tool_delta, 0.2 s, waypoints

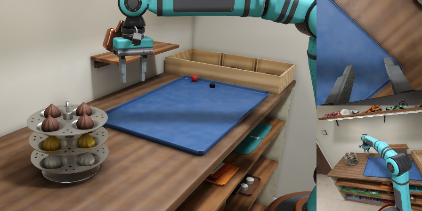R -68 303 1035, 0 100 -1, -91 0 -41, 50. Camera 492, 1 35 94, 100 -3 0

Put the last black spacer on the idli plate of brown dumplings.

R465445511500499495500
